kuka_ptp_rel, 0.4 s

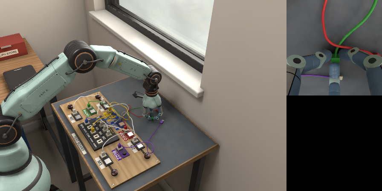R joints 25 45 72 3 52 -8, 535 -274 18, 1 -4 -100, 95 -32 2, 14, tips 0 -13 146, 14 9 147, -12 8 145. Torso joints 228. Base. Camera -309 -828 934, 64 46 -61, 59 -81 0

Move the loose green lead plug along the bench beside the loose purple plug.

PTP_REL {A1 0.64, A2 -1.05, A3 -1.43, A4 0.04, A5 2.48, A6 -0.53}
GRIP(22.6)
SET_thumb({thumb_x 0.0, thumb_y -5.3, thumb_z 1.2})
SET_index({index_x 5.5, index_y 3.0, index_z 1.1})
SET_middle({middle_x -5.8, middle_y 3.7, middle_z 3.0})
